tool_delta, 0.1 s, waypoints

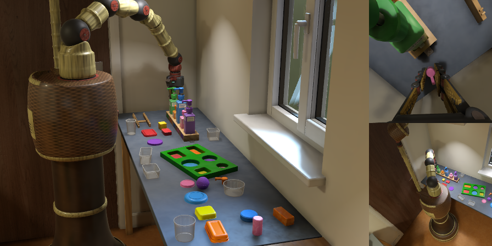R -55 812 2741, 0 100 1, -91 0 41, 23. Camera 1633, 0 32 95, 100 0 0

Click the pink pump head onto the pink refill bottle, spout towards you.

R508496415500501500492
